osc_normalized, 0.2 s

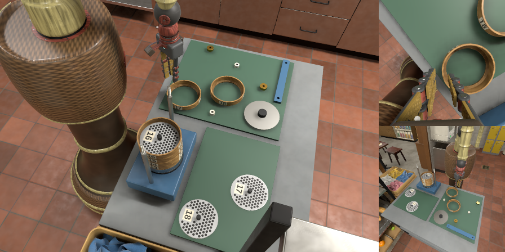R 370 -59 87, 0 0 -100, 52 -85 0, 26. Base. Camera 329 -854 959, 7 54 -84, 99 -14 0

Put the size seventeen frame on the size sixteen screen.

[-0.001, -0.003, 0.000, 0.000, 0.000, 0.000, 0.61, 0.000, 0.000, 0.000]
